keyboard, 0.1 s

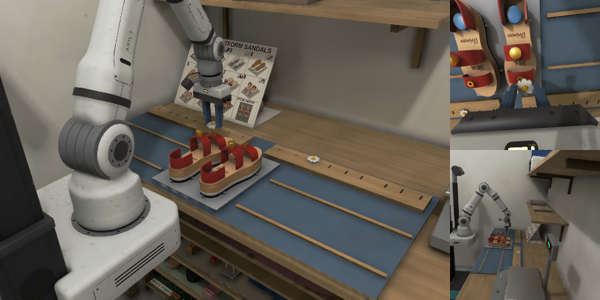R -51 496 1095, 1 100 1, -75 0 66, 35. Base. Camera 1390, -2 48 88, 100 3 0

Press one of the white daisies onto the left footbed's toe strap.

> f1 s4 x34
